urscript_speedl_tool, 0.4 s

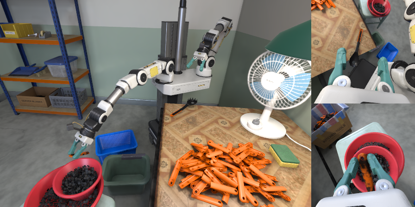R -346 551 514, -45 62 -64, -82 0 58, 19. L 233 277 926, -45 75 -49, -73 0 68, 72. Camera 1215, 1 49 87, 100 -2 0

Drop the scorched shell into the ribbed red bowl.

speedl(in_tool([-0.018, 0.030, 0.025, -0.03, 0.04, 0.01]), a=5) # right
rq_move(195) # right
speedl(in_tool([0.000, 0.000, 0.000, 0.00, 0.00, 0.00]), a=5) # left
rq_move(0) # left
